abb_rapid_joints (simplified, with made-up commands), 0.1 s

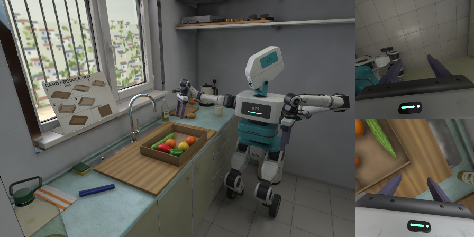R joints 114 97 -79 108 -91 115 -139, 322 -545 149, 18 -11 -98, -54 -84 0, 89. L joints 134 48 -114 97 119 -97 134, 440 263 173, 0 0 -100, 100 -1 0, 89. Torso joints 213. Base. Camera 1617 431 761, -74 -57 -37, -60 80 -3
T_ROB_R: MoveAbsJ [113.9,97.3,-79.2,107.8,-91.0,114.8,-139.1], v10, fine, tool0;
T_ROB_R: g_MoveTo 88.8;
T_ROB_L: MoveAbsJ [133.8,47.7,-113.9,96.5,119.2,-97.0,134.1], v10, fine, tool0;
T_ROB_L: g_MoveTo 88.6;
Set_torso [212.9];
Set_base [0.0,0.0,0.0];

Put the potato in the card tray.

T_ROB_R: MoveAbsJ [114.0,97.6,-79.1,108.0,-90.9,114.8,-139.1], v400, fine, tool0;
T_ROB_L: MoveAbsJ [133.8,47.7,-113.8,96.7,119.2,-96.9,134.2], v300, fine, tool0;
Set_base [-12.0,0.7,-6.0];
